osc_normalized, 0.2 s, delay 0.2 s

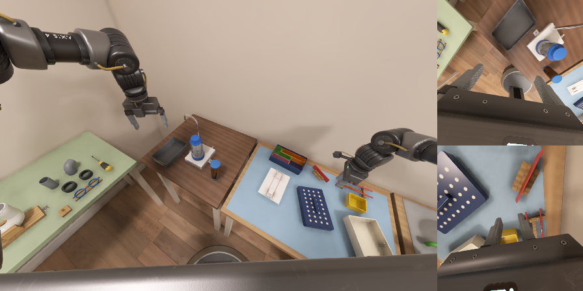R 435 -591 76, 0 0 -100, 82 -58 0, 33. L 601 261 310, 0 0 -100, 0 -100 0, 110. Base. Camera 128 -3 714, 66 -2 -75, -4 -100 0

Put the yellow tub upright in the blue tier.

[-0.171, -0.134, -0.025, 0.000, 0.001, 0.005, 0.40, 0.000, 0.000, 0.000, 0.000, 0.000, 0.000, -1.00, 0.000, 0.000, 0.000]
